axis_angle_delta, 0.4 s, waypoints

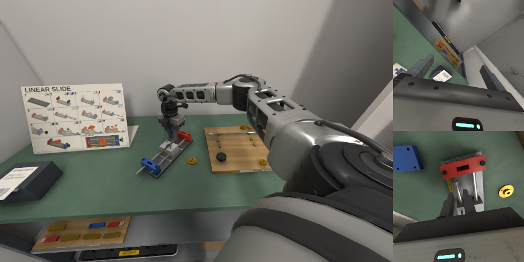R 538 -312 55, 0 0 -100, -96 -29 0, 21. L 420 262 301, 0 0 -100, 0 100 0, 110. Base. Head -43 36. Camera 104 -60 443, 59 -55 -59, -68 -73 0

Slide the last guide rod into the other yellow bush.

right position: 0.0 0.1 -2.3
base: 0.0 0.0 0.0
